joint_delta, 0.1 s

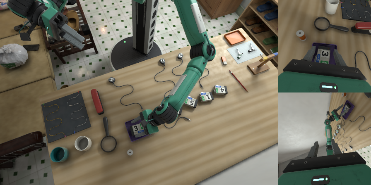R joints 66 1 -37 81 -92 76 -121, 624 163 421, -8 91 -40, 1 -40 -92, 44. L joints 37 51 -32 70 -93 58 -47, 721 460 56, 51 -44 -74, -66 -75 0, 64. Torso joints 642. Camera 835 539 869, -33 -20 -92, -54 84 1

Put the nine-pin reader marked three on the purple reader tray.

L505536509542513524529500
